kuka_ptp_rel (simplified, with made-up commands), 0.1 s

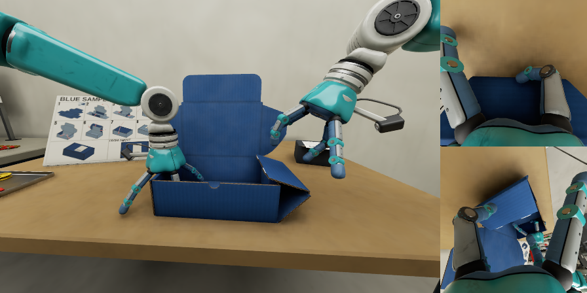R joints 81 66 -69 114 101 -60 -37, 451 -143 133, 11 46 -88, -21 88 44, 73, tips 0 -44 123, 96 0 109, 0 43 123, -95 0 110. L joints 94 39 -98 90 97 -66 -69, 487 123 4, 2 0 -100, 73 69 1, 15, tips 0 14 110, 95 0 109, 0 -14 110, -94 0 110. Torso joints 368. Base. Head 0 14. Camera 170 0 209, 97 0 -25, 0 -100 0

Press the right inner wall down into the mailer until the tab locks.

R: PTP_REL {A1 -1.96, A2 0.51, A3 1.18, A4 -0.65, A5 1.85, A6 0.75, A7 -6.40}
R: GRIP(73.8)
L: GRIP(0.4)
